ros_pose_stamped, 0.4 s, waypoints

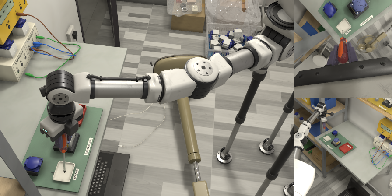R 965 115 225, 16 1 -99, -80 -59 -13, 22. Base. Camera 883 662 1066, -18 -59 -79, -96 29 0
pose: {position: {x: 0.9647, y: 0.1152, z: 0.2246}, orientation: {x: -0.889, y: 0.450, z: -0.069, w: 0.039}}
gripper: {position: 0.0223}
base: {forward: 0.0000, left: 0.0000, turn_left: 0.000}

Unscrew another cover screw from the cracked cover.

pose: {position: {x: 0.9888, y: 0.1010, z: 0.2172}, orientation: {x: -0.911, y: 0.393, z: -0.110, w: 0.059}}
gripper: {position: 0.0000}
base: {forward: -0.0003, left: 0.0002, turn_left: 0.000}
